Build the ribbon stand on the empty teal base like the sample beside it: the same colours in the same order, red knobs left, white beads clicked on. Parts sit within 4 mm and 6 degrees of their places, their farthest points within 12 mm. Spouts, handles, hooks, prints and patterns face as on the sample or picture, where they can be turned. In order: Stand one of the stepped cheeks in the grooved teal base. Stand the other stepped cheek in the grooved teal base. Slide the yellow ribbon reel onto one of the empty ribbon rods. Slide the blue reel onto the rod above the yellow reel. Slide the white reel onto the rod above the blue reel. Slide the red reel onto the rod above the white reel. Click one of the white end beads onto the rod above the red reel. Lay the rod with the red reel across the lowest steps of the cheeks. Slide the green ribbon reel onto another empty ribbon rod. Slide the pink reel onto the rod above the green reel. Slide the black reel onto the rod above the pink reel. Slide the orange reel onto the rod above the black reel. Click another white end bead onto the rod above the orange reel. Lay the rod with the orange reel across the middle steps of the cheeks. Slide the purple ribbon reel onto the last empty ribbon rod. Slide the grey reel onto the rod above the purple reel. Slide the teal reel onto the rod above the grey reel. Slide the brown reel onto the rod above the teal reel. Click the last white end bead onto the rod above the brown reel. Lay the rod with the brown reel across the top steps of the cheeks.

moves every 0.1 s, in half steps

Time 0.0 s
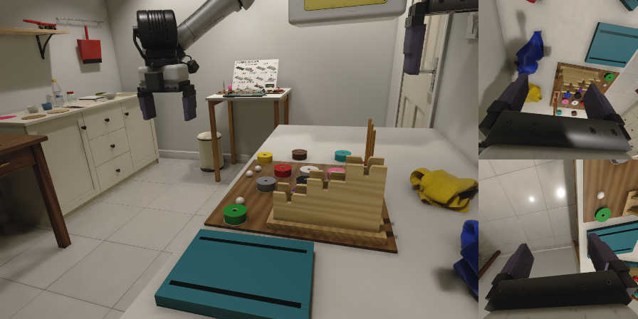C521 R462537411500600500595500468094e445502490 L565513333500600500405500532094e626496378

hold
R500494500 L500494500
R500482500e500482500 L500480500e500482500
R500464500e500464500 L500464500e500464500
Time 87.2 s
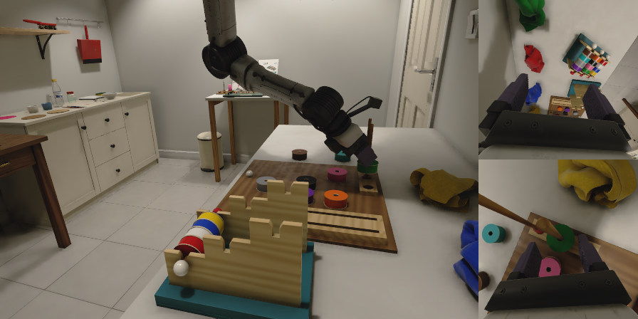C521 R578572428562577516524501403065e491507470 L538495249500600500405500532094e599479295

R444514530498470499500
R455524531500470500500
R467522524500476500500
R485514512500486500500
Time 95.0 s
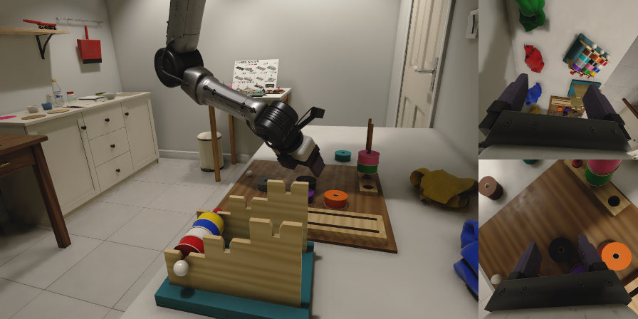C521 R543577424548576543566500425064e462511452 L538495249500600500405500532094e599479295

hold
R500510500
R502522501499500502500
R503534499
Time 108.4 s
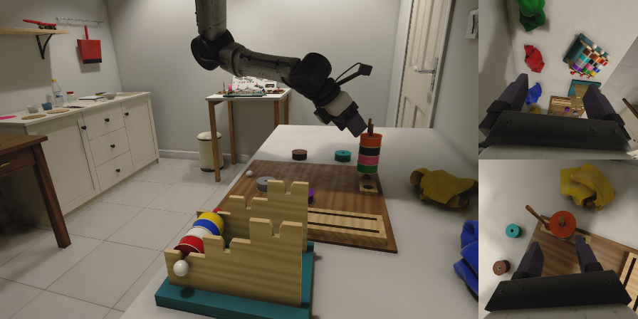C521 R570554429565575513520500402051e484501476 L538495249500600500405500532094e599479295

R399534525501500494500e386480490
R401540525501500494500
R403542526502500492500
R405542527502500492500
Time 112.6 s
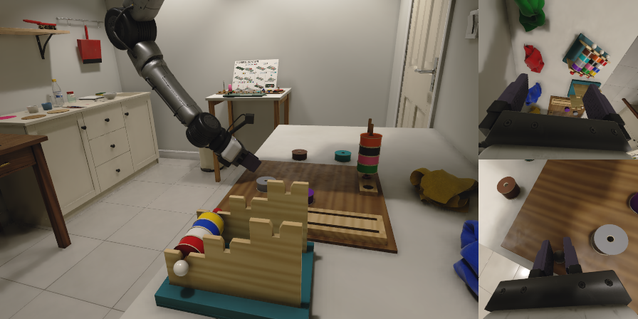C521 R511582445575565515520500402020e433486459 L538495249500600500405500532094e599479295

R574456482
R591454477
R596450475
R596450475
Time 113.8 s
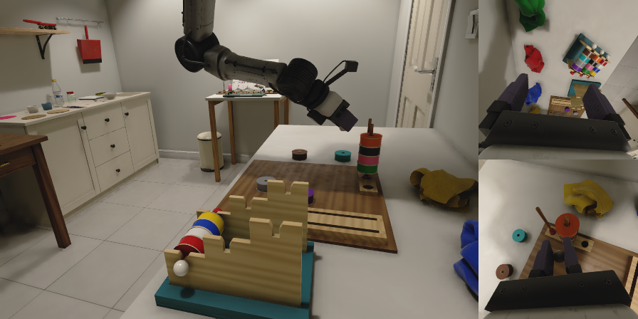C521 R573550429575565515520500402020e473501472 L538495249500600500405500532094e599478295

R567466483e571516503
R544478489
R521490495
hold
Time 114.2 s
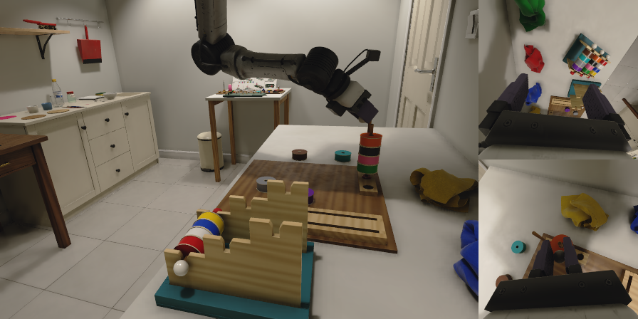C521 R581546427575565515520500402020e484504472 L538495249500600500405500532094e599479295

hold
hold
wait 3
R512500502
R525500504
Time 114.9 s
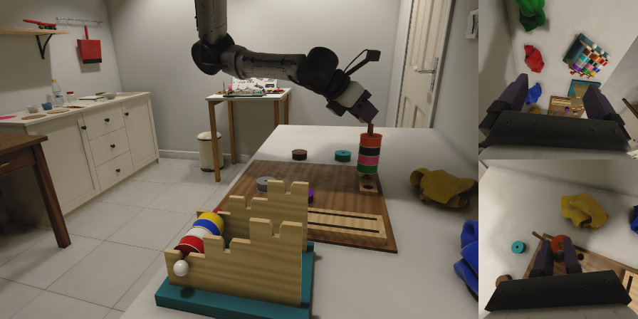C521 R582546427575565515520500402020e485504472 L538495249500600500405500532094e599479295

R531502505
R525506504
R515510501
R504514500
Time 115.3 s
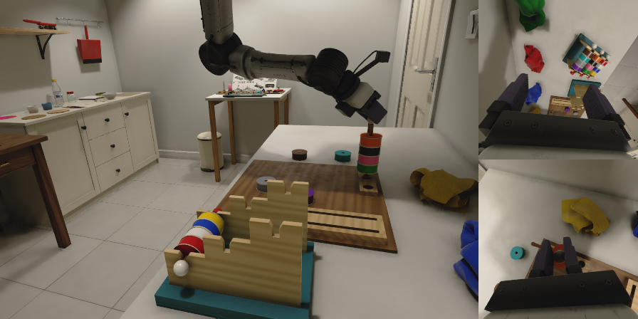C521 R587547428575565515520500402020e490504472 L538495249500600500405500532094e599479295

R500518500
R500520500
R503518499
R502518501
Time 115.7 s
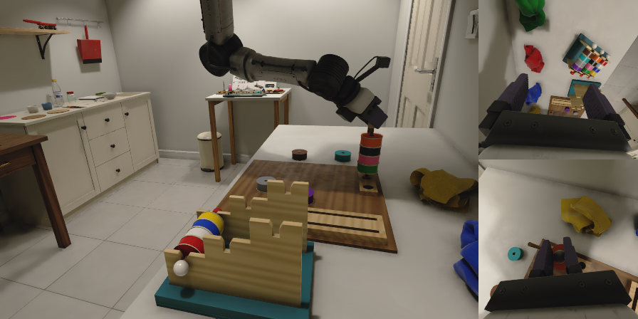C521 R588550428575564515520500402020e490505471 L538495249500600500405500532094e599478295

R500518500
hold
hold
hold
R494508499
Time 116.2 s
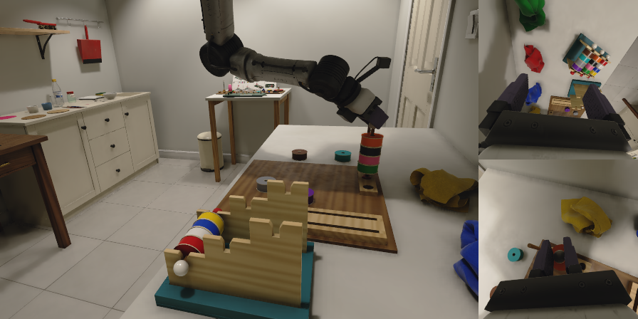C521 R588550428576564515520500402020e490505471 L538495250500600500405500532094e599479295

R491502500499500502512
R496500500499500502500
hold
hold
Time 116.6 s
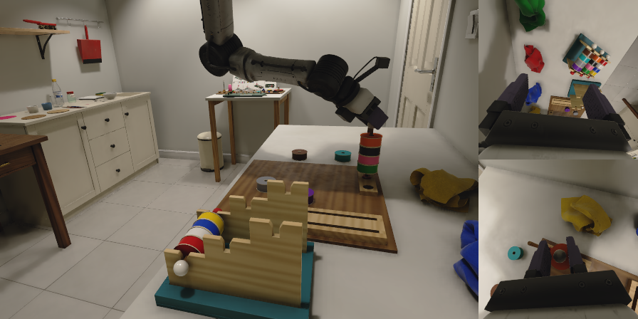C521 R587550428575564515520500402032e490505472 L538495249500600500405500532094e599479295

hold
hold
R500498500501500498500
R498498499502500492500
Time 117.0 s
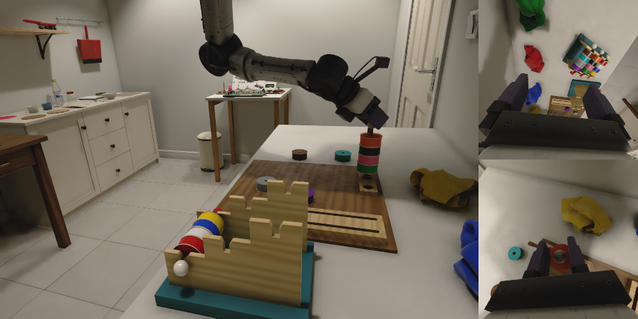C521 R587550428576563516520500402032e490505472 L538495249500600500405500532094e599479295

R498498499504500484500
R497500501505500478500
R496498500505500473500
R495498497505500473500e458516467
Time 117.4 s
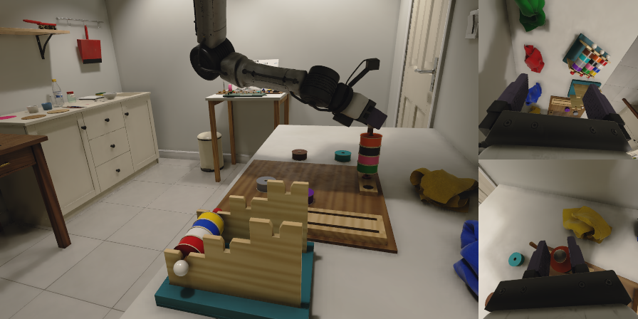C521 R586549428585549517520500402032e484507468 L538495249500600500405500532094e599479295

R496498498505500478500
R498498499
hold
hold
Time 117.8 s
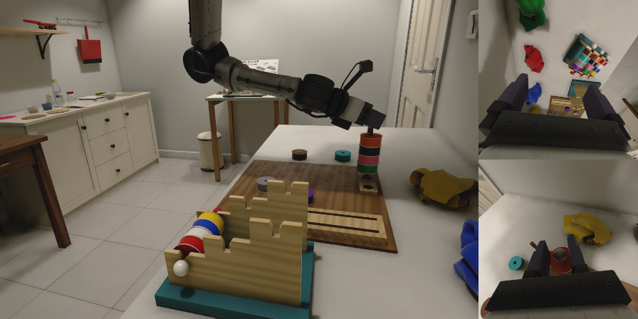C521 R586549428589543518520500402032e480509464 L538495249500600500405500532094e599478295

R500502500500500500468
hold
R500500500
hold
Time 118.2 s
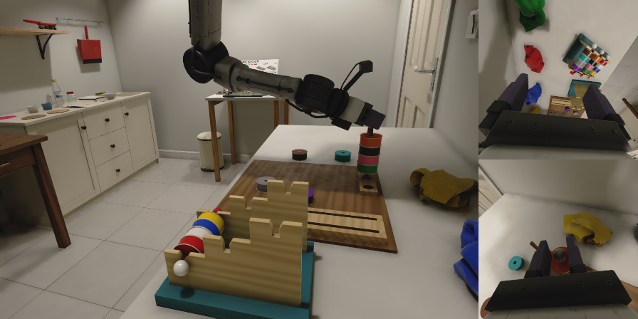C521 R586549428589543518520500402029e480509464 L538495249500600500405500532094e599478295

hold
hold
hold
hold
R500482500
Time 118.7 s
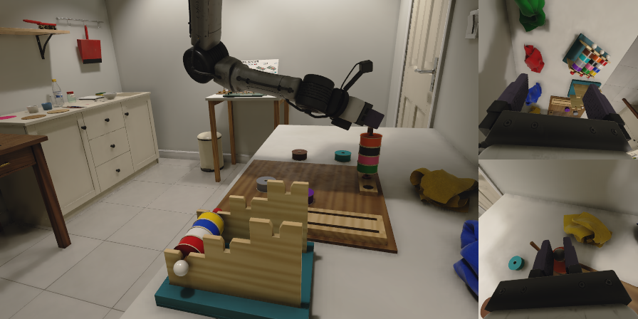C521 R586549428589543518520500402020e480509464 L538495249500600500405500532094e599478295

R499464497
R492452489504502500500
R479450476511504501500
R455462452519506503500
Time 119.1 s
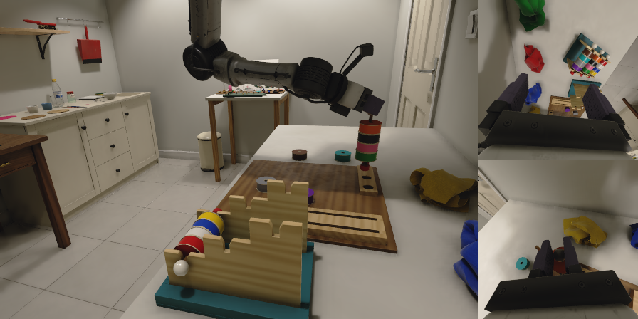C521 R584540425589542518519504402020e479507466 L538495249500600500405500532094e599478295

R437478429527508505500
R430490419529508504500
R428494418532508503500
R428494418532510503500
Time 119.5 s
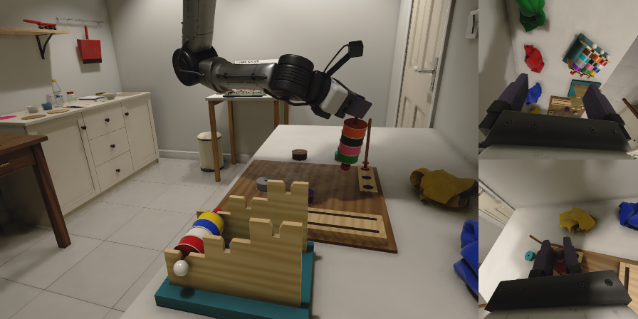C521 R567537407589540523511528405020e473511459 L538495249500600500405500532094e599478295

R428494418532510503500
R428494418532510503500
R428494418532510503500
R429494416530510502500
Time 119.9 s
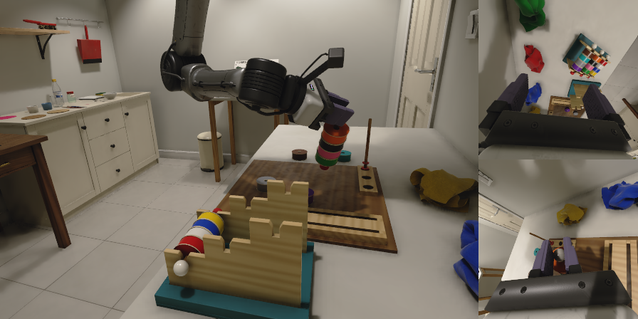C521 R552535389590537525504550414020e466514447 L538495249500600500405500532094e599478295

R429494416531510500500
R428494418532510499500
R428494418531510500500
R428492418531510500500
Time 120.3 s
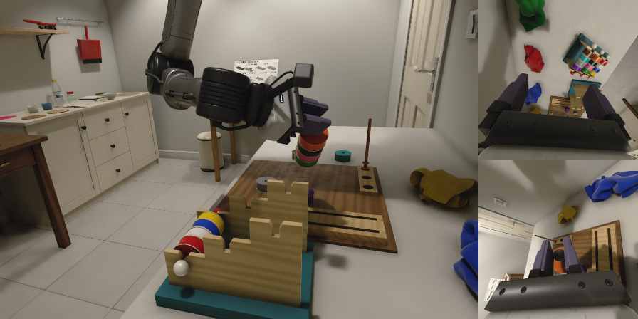C521 R538534374591531526498567426020e460516435 L538495249500600500405500532094e599478295

R429492416532510499500
R429494416533510497500
R429494416533510497500
R428492418532510499500
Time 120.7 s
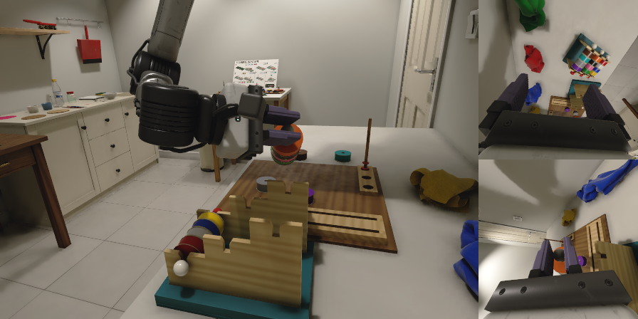C521 R520532353594522526495585447020e454516421 L538495249500600500405500532094e599478295

R430494419531510496500
R430506419532510494500
R435518421535510493500
R442536429537510494500
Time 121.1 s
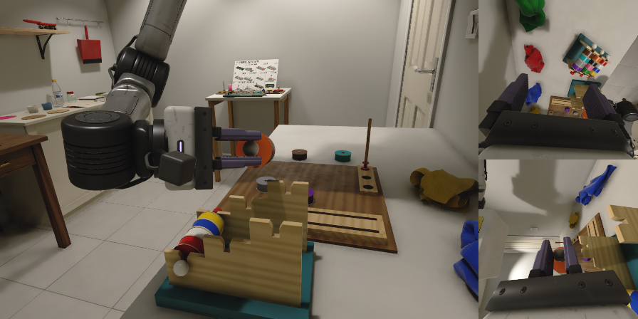C521 R507534338596513524495594467020e451515407 L538495249500600500405500532094e599478295

R450554440537512494500
R461572453534512495500
R470582462532510494500
R483570476523508494500
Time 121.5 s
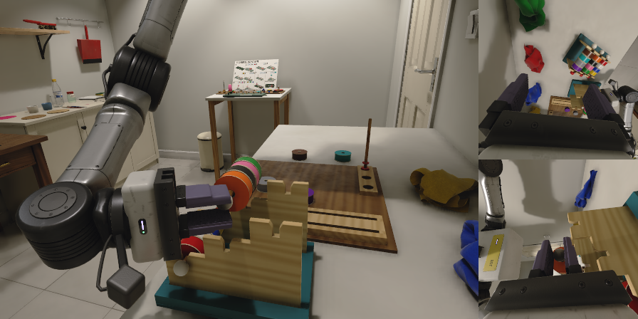C521 R498548327598502518499600493020e455514393 L538495249500600500405500532094e599478295

R492550489514504498500
R496526498509502500500
hold
R500500500500500500500
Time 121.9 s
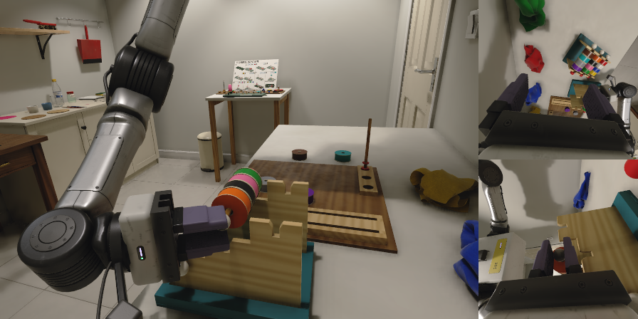C521 R497554325599500516500600500020e457514389 L538495249500600500405500532094e599478295

hold
R500500500
hold
hold
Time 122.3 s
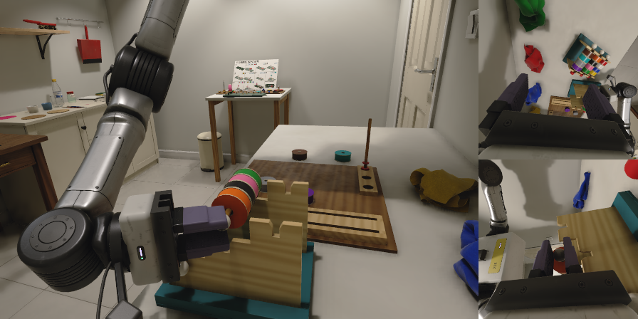C521 R497554325599500516500600500020e457514389 L538495249500600500405500532094e599478295

hold
hold
hold
hold
R500506504495500502500
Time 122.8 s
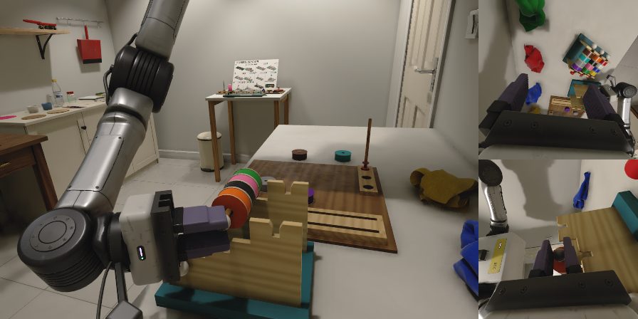C521 R497554325599500516500600500020e457514389 L538495249500600500405500532094e599478295

R501514507489500503500
R501514512489500503500
R503508513
R503502513
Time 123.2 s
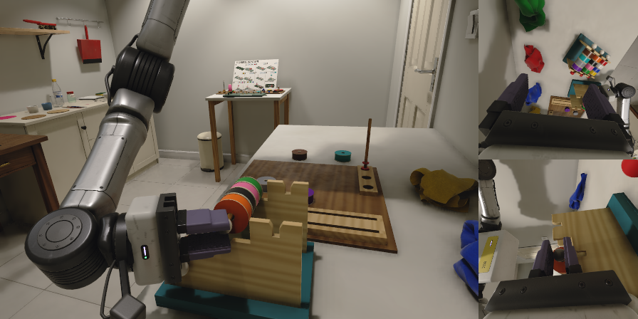C521 R497557327599503516498600493020e457515391 L538495249500600500405500532094e599478295

R503500511500500500500
R501500507
R499500502
R497500494
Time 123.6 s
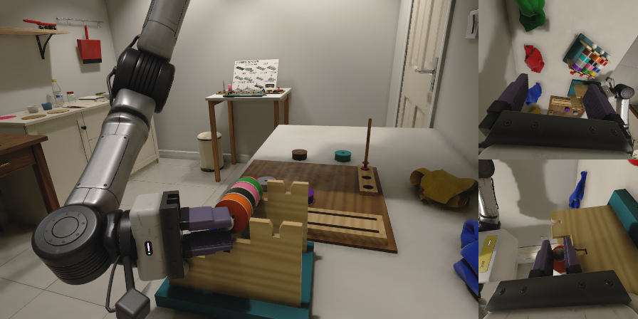C521 R497557329599503516498600493020e457515392 L538495249500600500405500532094e599478295

R497500487
R497502485
R497500485
R497500489
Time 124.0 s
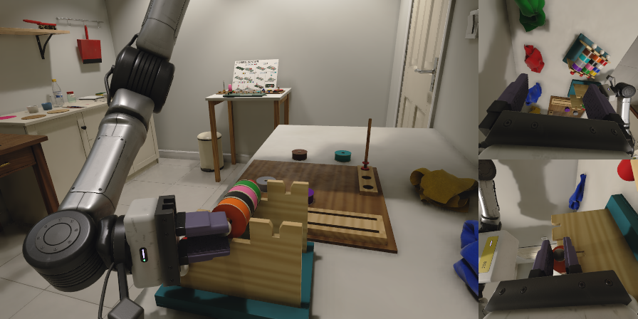C521 R496557326599503516498600493020e457514389 L538495249500600500405500532094e599478295

R499500497
hold
hold
hold
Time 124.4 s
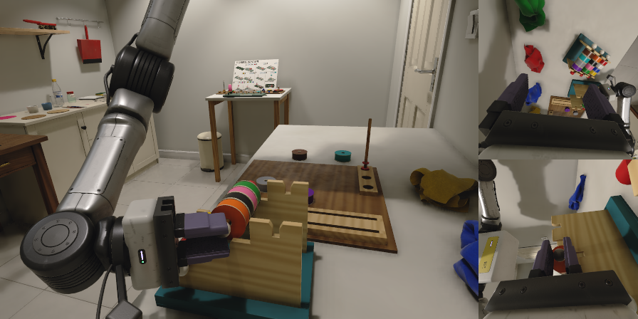C521 R496557326599503516498600493020e458514388 L538495249500600500405500532094e599478295

hold
hold
hold
hold
